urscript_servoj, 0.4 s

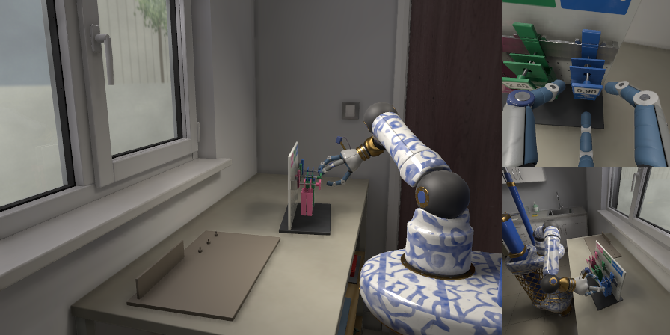R joints 57 59 -38 66 91 89 -3, 409 -541 994, 84 14 -53, -8 -93 -37, 65, tips 0 -44 147, 34 21 147, -32 18 146. Torso joints 528. Base. Camera 174 983 1351, 32 -92 -21, -95 -33 -2
servoj([0.9948, 1.0373, -0.6665, 1.1550, 1.5867, 1.5452, -0.0456])
rq_move(139)
set_thumb([0.000, -0.044, 0.147])
set_index([0.034, 0.021, 0.147])
set_middle([-0.032, 0.018, 0.146])
set_torso([0.528])
set_base([0.000, 0.000, 0.0000])

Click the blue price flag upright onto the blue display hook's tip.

servoj([0.9950, 1.0375, -0.6666, 1.1540, 1.5865, 1.5454, -0.0457])
rq_move(144)
set_thumb([0.000, -0.039, 0.147])
set_index([0.034, 0.020, 0.147])
